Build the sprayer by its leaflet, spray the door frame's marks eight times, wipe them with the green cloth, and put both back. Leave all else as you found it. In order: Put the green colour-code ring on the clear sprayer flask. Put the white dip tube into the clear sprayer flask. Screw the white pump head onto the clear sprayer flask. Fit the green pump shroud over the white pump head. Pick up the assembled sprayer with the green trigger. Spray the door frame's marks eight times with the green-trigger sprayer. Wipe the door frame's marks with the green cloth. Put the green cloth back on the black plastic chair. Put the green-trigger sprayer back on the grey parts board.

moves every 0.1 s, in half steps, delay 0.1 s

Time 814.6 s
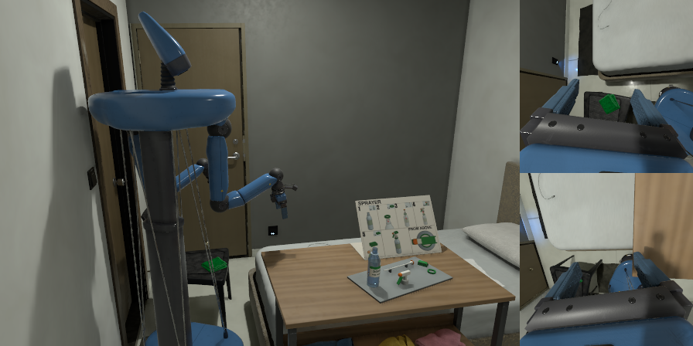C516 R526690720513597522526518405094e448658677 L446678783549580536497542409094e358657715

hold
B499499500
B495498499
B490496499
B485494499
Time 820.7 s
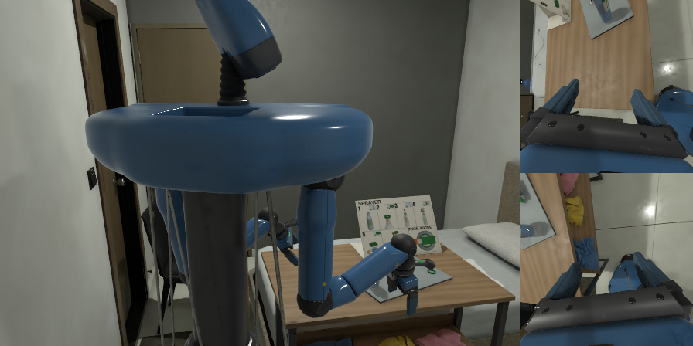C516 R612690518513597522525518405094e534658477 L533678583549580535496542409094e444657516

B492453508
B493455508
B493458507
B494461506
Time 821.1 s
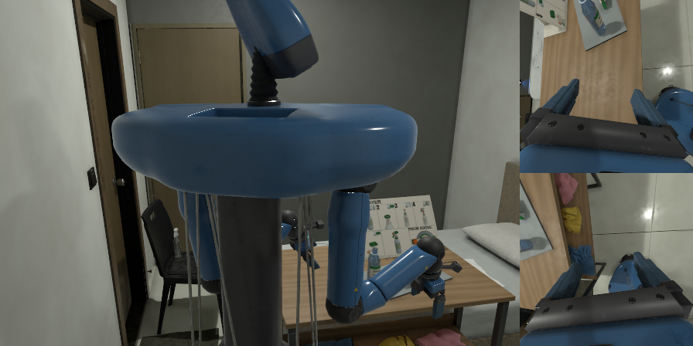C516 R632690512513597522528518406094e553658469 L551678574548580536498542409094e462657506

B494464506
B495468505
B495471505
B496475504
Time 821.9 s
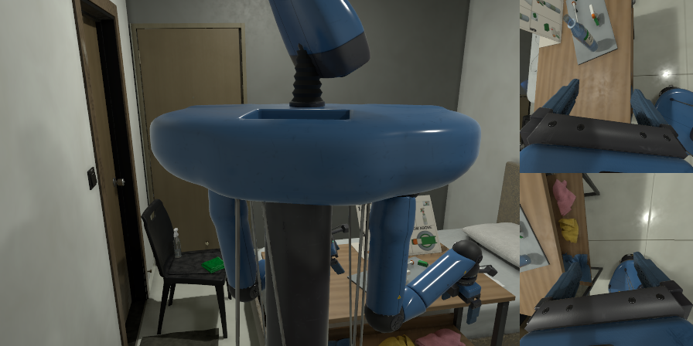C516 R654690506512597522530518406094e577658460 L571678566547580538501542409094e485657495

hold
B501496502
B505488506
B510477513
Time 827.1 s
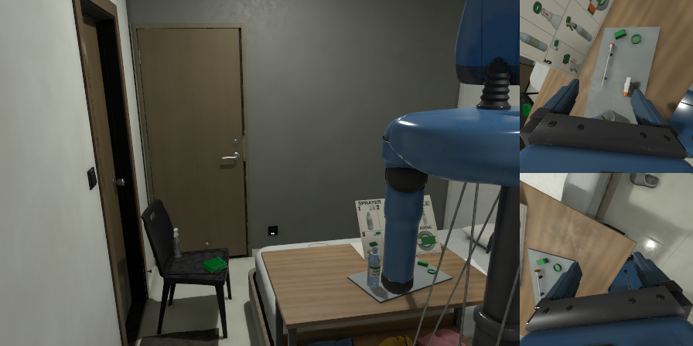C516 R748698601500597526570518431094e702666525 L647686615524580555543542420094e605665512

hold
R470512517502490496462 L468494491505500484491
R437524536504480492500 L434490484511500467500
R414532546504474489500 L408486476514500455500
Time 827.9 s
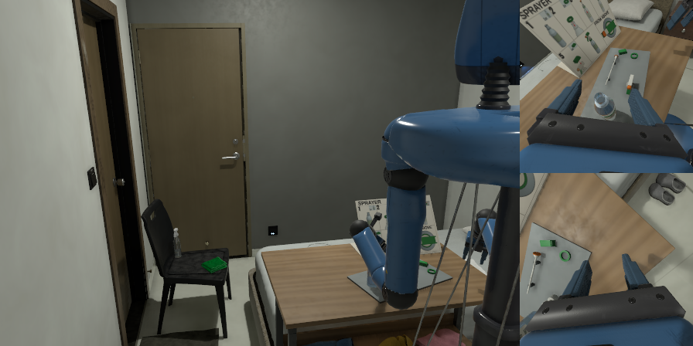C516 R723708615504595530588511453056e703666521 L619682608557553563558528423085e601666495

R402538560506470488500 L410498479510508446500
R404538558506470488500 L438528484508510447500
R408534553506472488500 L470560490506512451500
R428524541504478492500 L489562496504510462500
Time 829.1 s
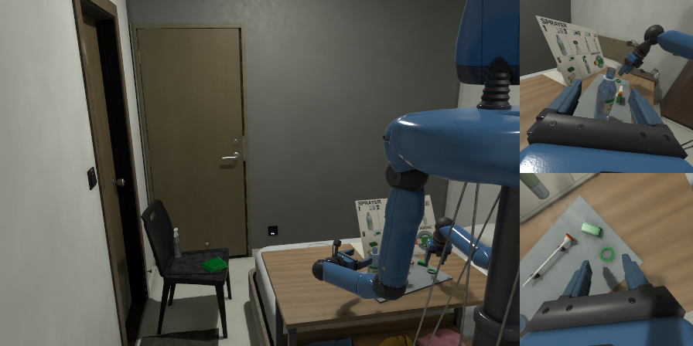C516 R694719633506593537599500483056e704666532 L603694604582507557558500418085e597666506

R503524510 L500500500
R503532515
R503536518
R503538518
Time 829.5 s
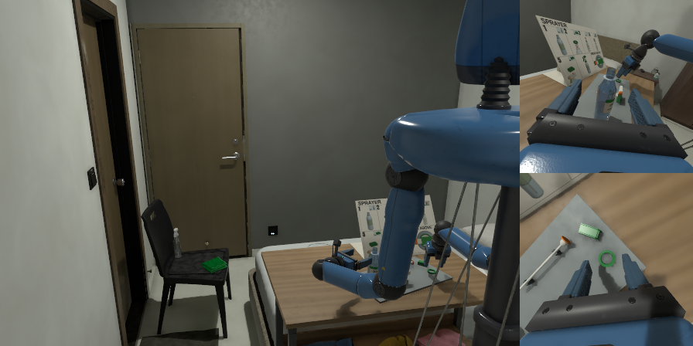C516 R694725635506593537599500483056e704666534 L603694604582507557558500418085e597666506

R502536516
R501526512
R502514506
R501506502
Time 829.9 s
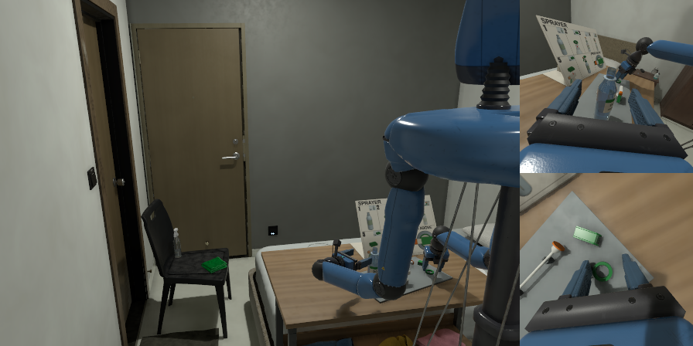C516 R695732638506593537599500483056e703665538 L603694604582507557558500418085e597666506

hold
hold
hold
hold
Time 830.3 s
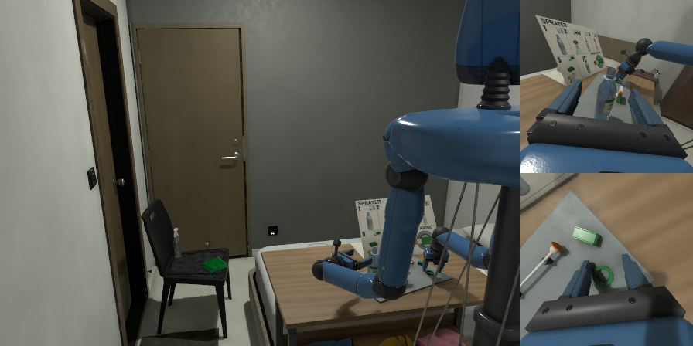C516 R695733639506593537599500483056e703665539 L603694604582507557558500418085e597666506

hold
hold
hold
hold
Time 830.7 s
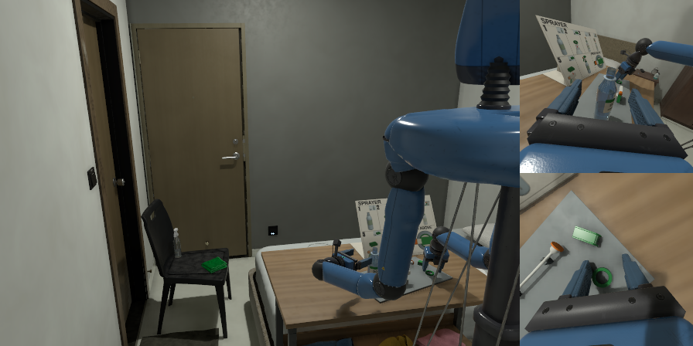C516 R695732639506593537599500483056e703665539 L603694604582507557558500418085e597666506

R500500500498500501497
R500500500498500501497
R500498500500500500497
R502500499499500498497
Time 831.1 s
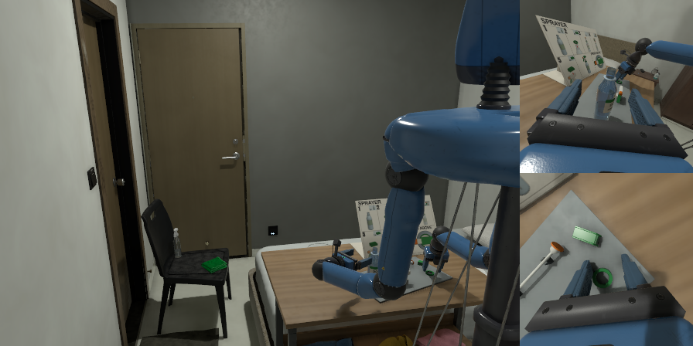C516 R695732639506593537599501483053e703665539 L603694604582507557558500418085e597666506

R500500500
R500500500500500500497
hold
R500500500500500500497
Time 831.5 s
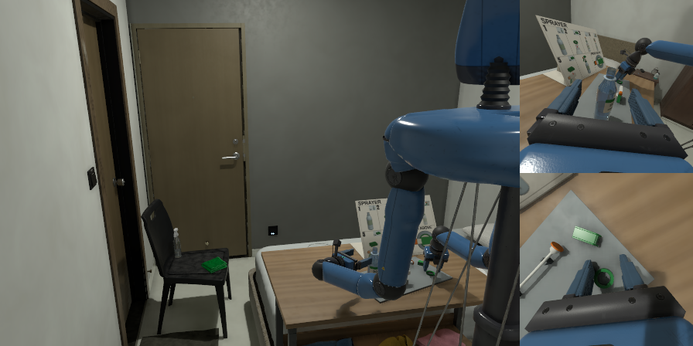C516 R695732639506593536599500483048e703665539 L603694604582507557558500418085e597666506

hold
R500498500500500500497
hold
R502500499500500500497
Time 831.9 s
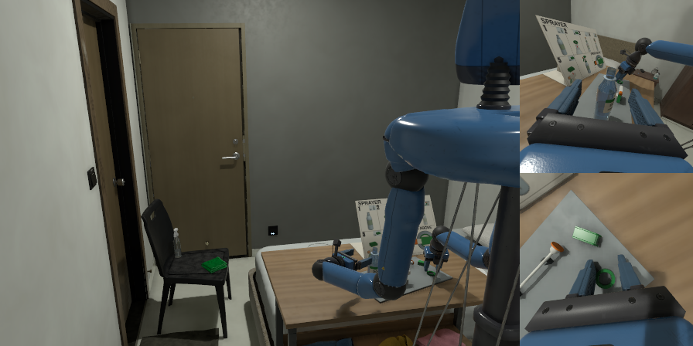C516 R695732639506593536599500483042e703665539 L603694604582507557558500418085e597666506

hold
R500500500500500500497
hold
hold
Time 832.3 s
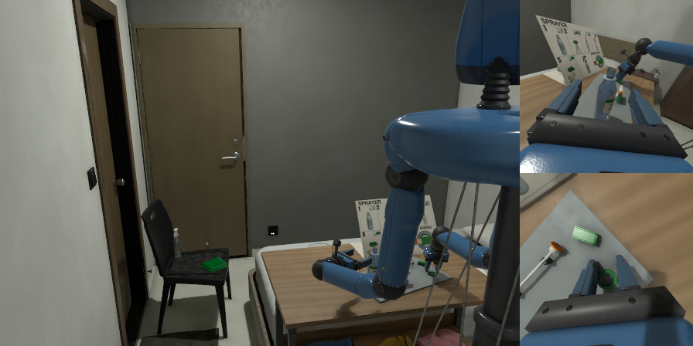C516 R695732639506593536599500483036e703665539 L603694604582507557558500418085e597666506

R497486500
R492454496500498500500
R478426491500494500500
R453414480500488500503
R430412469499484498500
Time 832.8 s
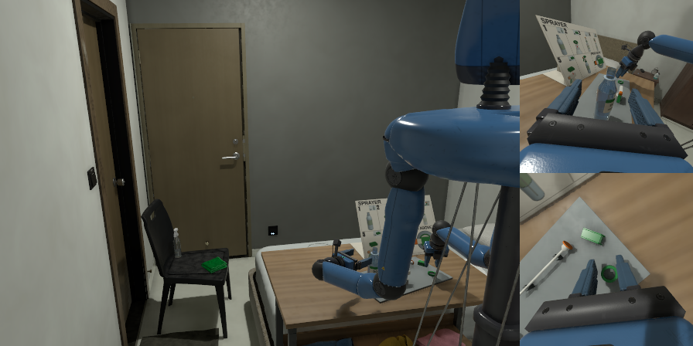C516 R693723638505593537599500486036e703666538 L603694604582507557558500418085e597666506

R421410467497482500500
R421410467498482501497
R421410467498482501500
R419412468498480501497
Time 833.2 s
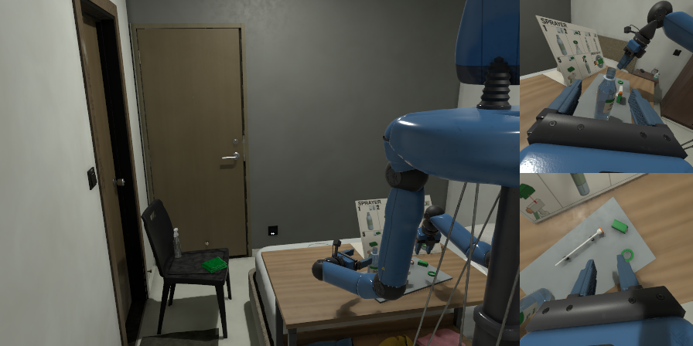C516 R677704631501593537600500498039e702666536 L603694604582507557558500418085e597666506

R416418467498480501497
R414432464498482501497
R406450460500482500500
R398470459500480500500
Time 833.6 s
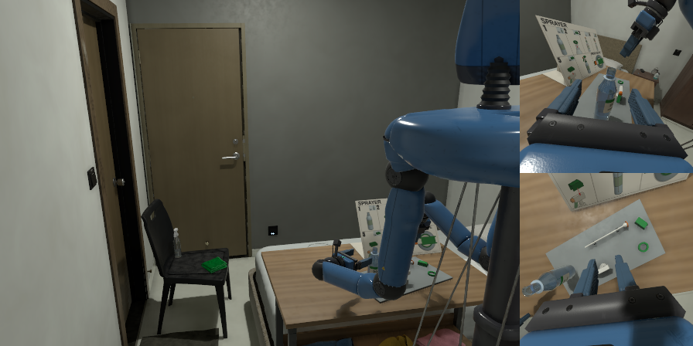C516 R661688625496593536599500511033e698665540 L603694604582507557558500418085e597666506

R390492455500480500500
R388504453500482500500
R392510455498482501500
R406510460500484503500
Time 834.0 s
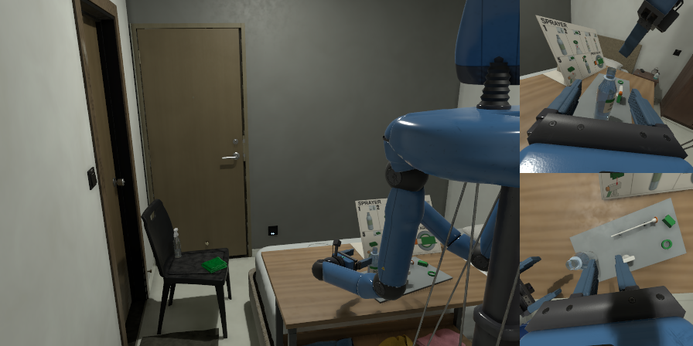C516 R635683614491593536597499526033e691664542 L603694604582507557558500418085e597666506

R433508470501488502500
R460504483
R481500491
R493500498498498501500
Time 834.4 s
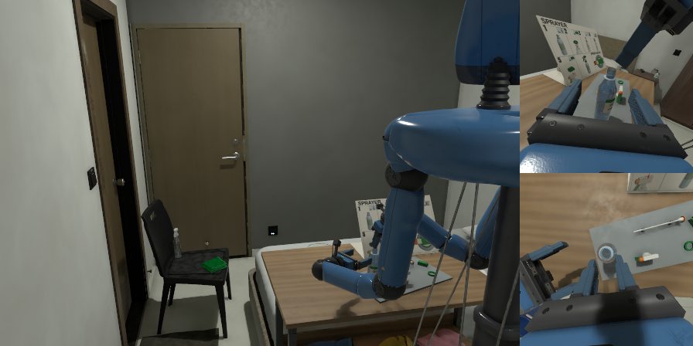C516 R620685608488593535594499534033e685663543 L603694604582507557558500418085e597666506

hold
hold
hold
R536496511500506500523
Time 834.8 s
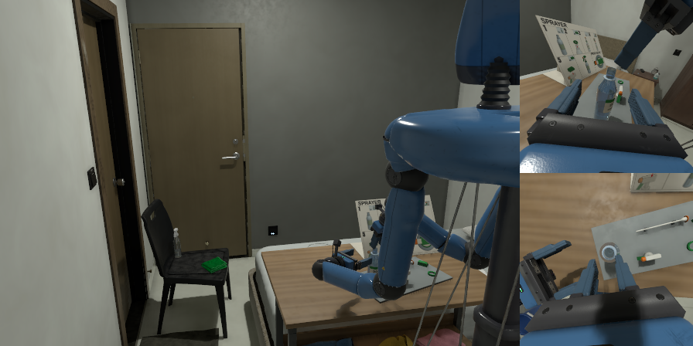C516 R619685608487593535594500535033e685663543 L603694604582507557558500418085e597666506

R574492523500512500500
R600490531500516500500
R613490536500518500500
R616498536499518498500
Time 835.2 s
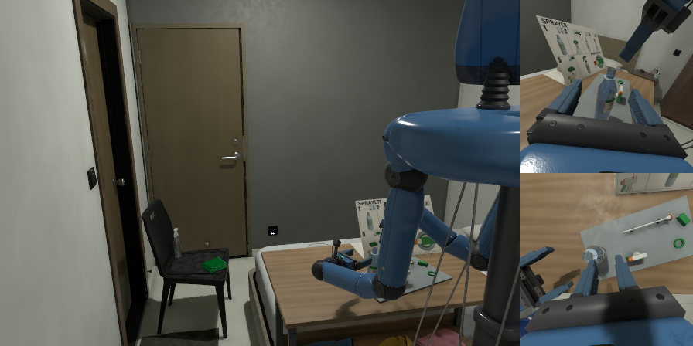C516 R632683612489593536596500528035e691664541 L603694604582507557558500418085e597666506

R612512534499518498500
R603532531499520498500
R593554528499520498500
R586574529502518499500
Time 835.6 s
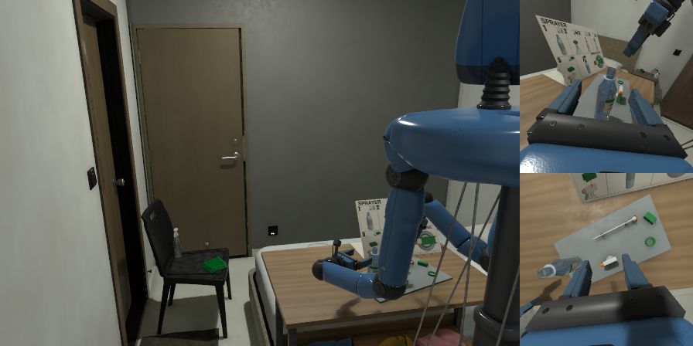C516 R657686619494593535599501514056e699665537 L603694604582507557558500418085e597666506

R583586525502518499500
R581592525502520499500
R578592525502520499500
R577590523502518499500
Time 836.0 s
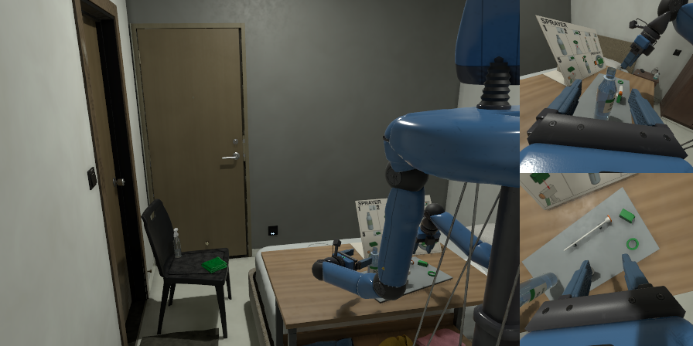C516 R675704625500593536600500500056e704666531 L603694604582507557558500418085e597666506

R570584521502516499500
R552562516502512499500
R533538511502508499500
R516518505502504499500
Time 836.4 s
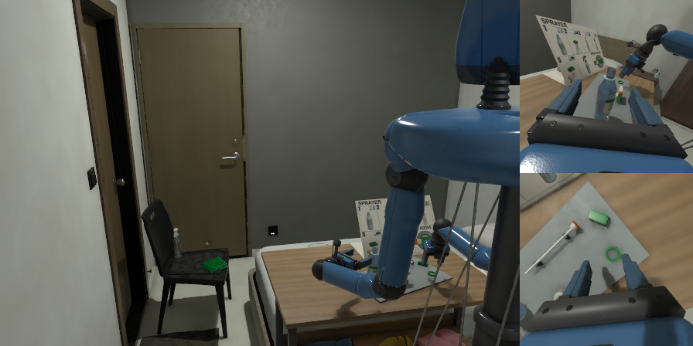C516 R689720629504593536599500489056e704666530 L603694604582507557558500418085e597666506

R506508501
hold
hold
hold
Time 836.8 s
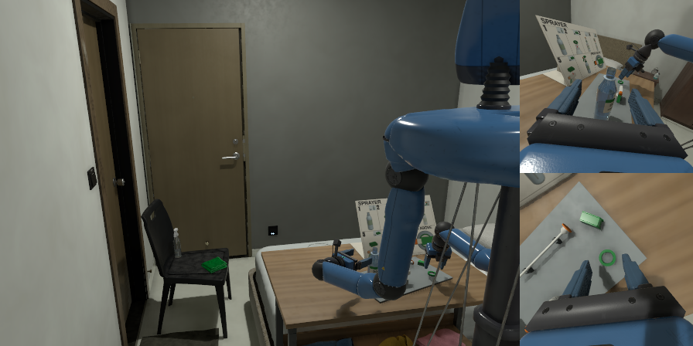C516 R692724630505593536599500486056e704666530 L603694604582507557558500418085e597666506

R502512506
R501526512
R503534515
R503536515501502502500
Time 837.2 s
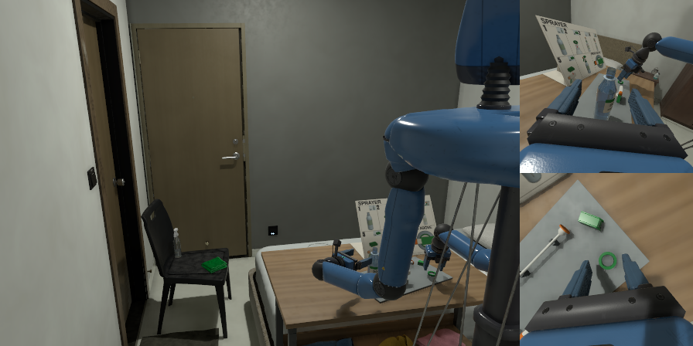C516 R692727632505593537599500486056e704666531 L603694604582507557558500418085e597666506

R503528510
R502516506500500500500
R502506503
hold
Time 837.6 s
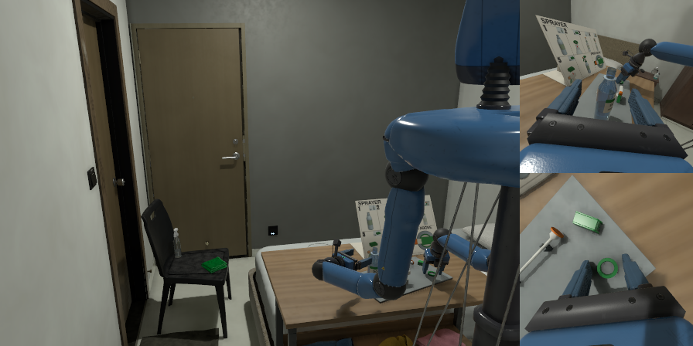C516 R693733634505593537599500486056e704666534 L603694604582507557558500418085e597666506

hold
R499500498
R499500498500500500497
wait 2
R500500500500500500497
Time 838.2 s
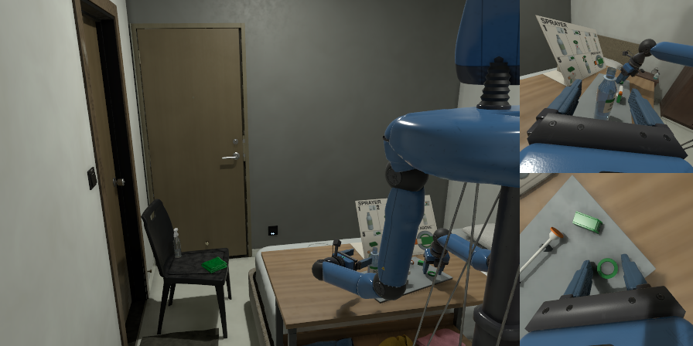C516 R693733634505593537599500486053e704666534 L603694604582507557558500418085e597666506

hold
R500500500500500500497
hold
R500498500500500500497
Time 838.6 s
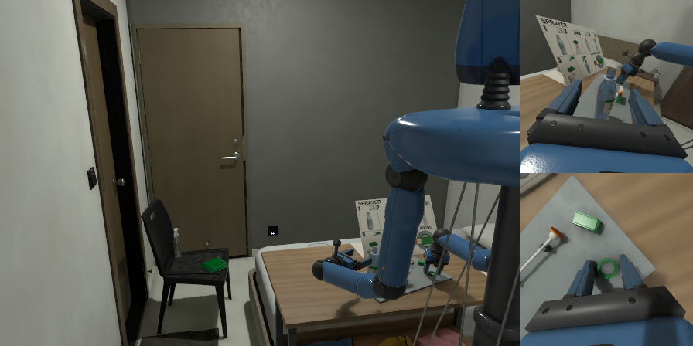C516 R693733634505593537599500486047e704666534 L603694604582507557558500418085e597666506

hold
R500500500500500500497
hold
R500500500500500500497
